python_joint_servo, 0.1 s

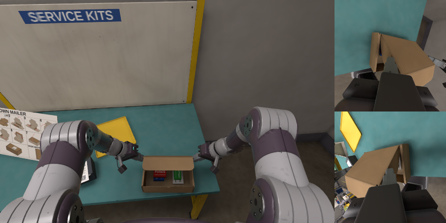R joints 10 18 54 88 69 37 -71, 429 -126 181, 17 54 -82, 2 -84 -55, 0. L joints 12 5 75 73 62 40 -61, 427 136 181, 19 -54 -82, 1 -84 55, 0. Torso joints 794. Base. Camera 20 1 894, 72 1 -70, 2 -100 0
right.servo_j([0.172, 0.310, 0.934, 1.542, 1.203, 0.645, -1.235])
right.gripper.move(0.000)
left.servo_j([0.203, 0.088, 1.306, 1.271, 1.075, 0.695, -1.057])
left.gripper.move(0.000)
torso.move(0.794)
base.move(0.000, 0.000, 0.000)

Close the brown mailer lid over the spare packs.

right.servo_j([0.174, 0.316, 1.046, 1.521, 1.306, 0.618, -1.366])
left.servo_j([0.206, 0.095, 1.411, 1.250, 1.163, 0.666, -1.177])
